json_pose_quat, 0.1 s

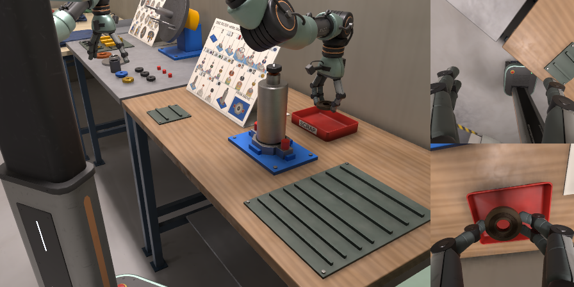R 507 -503 91, 0 1 -100, 66 75 0, 49, tips 0 -32 145, 12 33 146, -12 34 146. L 458 259 179, 0 0 -100, 0 -100 0, 126, tips 0 75 145, 12 -74 147, -12 -74 147. Base. Camera -604 -656 550, 79 38 -48, 42 -91 -3
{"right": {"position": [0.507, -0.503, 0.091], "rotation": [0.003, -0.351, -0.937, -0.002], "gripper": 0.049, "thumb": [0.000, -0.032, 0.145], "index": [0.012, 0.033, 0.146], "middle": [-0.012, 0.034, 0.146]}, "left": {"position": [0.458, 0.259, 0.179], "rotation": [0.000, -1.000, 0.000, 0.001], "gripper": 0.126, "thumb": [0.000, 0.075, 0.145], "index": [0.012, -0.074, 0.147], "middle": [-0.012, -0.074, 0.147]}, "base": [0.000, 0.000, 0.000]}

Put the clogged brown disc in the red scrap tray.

{"right": {"position": [0.517, -0.496, 0.081], "rotation": [-0.001, -0.334, -0.942, 0.001], "gripper": 0.034, "thumb": [0.000, -0.009, 0.138], "index": [0.012, 0.013, 0.141], "middle": [-0.012, 0.013, 0.141]}, "left": {"position": [0.458, 0.259, 0.180]}}
